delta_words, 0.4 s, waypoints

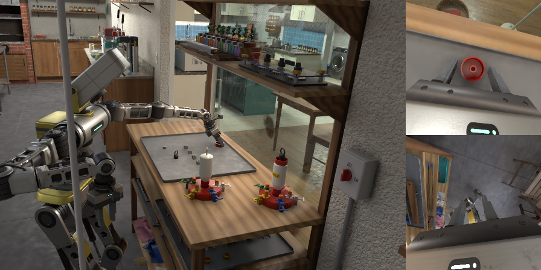R -289 695 1008, 0 100 0, -63 0 -78, 37. L 142 766 1967, 49 85 17, 34 0 -94, 70. Base. Camera 796, 2 35 94, 100 -5 0

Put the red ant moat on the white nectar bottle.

R right 0 L down 6 tipaway 0 B500500500
